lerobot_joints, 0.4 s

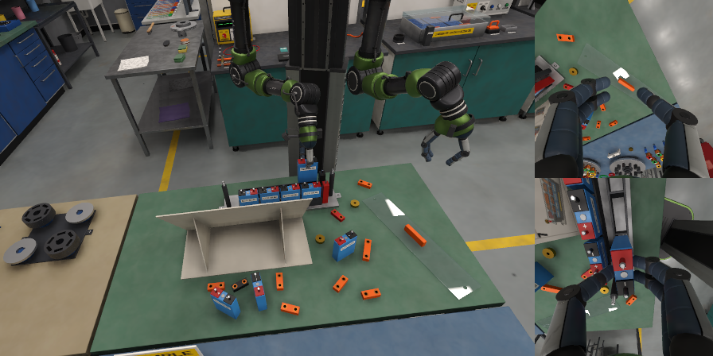R joints -55 -12 114 -22 -68 -145, 320 49 166, 0 -1 -100, -93 -37 1, 20, tips 0 -19 144, 12 18 146, -12 18 146. L joints 34 -12 130 -23 -85 -147, 336 446 264, 0 0 -100, 30 95 0, 37, tips 0 27 145, 12 -27 147, -12 -27 147. Torso joints 813. Base. Camera 1119 197 859, -68 -26 -69, -29 95 -7
{"right_j1.pos": -54.7, "right_j2.pos": -12.3, "right_j3.pos": 113.6, "right_j4.pos": -22.4, "right_j5.pos": -68.2, "right_j6.pos": -144.8, "right_grip.pos": 15, "right_thumb_x.pos": 0.0, "right_thumb_y.pos": -18.7, "right_thumb_z.pos": 144.1, "right_index_x.pos": 11.5, "right_index_y.pos": 17.9, "right_index_z.pos": 146.3, "right_middle_x.pos": -11.5, "right_middle_y.pos": 18.0, "right_middle_z.pos": 146.2, "left_j1.pos": 34.1, "left_j2.pos": -11.6, "left_j3.pos": 129.8, "left_j4.pos": -23.4, "left_j5.pos": -85.2, "left_j6.pos": -146.7, "left_grip.pos": 29, "left_thumb_x.pos": 0.0, "left_thumb_y.pos": 27.2, "left_thumb_z.pos": 145.0, "left_index_x.pos": 11.5, "left_index_y.pos": -26.7, "left_index_z.pos": 146.8, "left_middle_x.pos": -11.5, "left_middle_y.pos": -26.5, "left_middle_z.pos": 146.7, "t1.pos": 812.7, "forward.pos": 0.0, "left.pos": 0.0, "turn_left.pos": 0.0}

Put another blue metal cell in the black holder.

{"right_j1.pos": -54.7, "right_j2.pos": -12.6, "right_j3.pos": 111.4, "right_j4.pos": -22.8, "right_j5.pos": -65.8, "right_j6.pos": -143.6, "right_grip.pos": 4, "right_thumb_x.pos": 0.0, "right_thumb_y.pos": 8.3, "right_thumb_z.pos": 131.1, "right_index_x.pos": 11.5, "right_index_y.pos": -6.0, "right_index_z.pos": 135.3, "right_middle_x.pos": -11.5, "right_middle_y.pos": -5.0, "right_middle_z.pos": 136.2, "left_j1.pos": 34.2, "left_j2.pos": -11.6, "left_j3.pos": 129.8, "left_j4.pos": -23.4, "left_j5.pos": -85.2, "left_j6.pos": -146.7, "left_grip.pos": 29, "left_thumb_x.pos": 0.0, "left_thumb_y.pos": 27.3, "left_thumb_z.pos": 145.0, "left_index_x.pos": 11.5, "left_index_y.pos": -27.1, "left_index_z.pos": 146.7, "left_middle_x.pos": -11.5, "left_middle_y.pos": -26.3, "left_middle_z.pos": 146.7, "t1.pos": 812.8, "forward.pos": 0.0, "left.pos": 0.0, "turn_left.pos": 0.0}
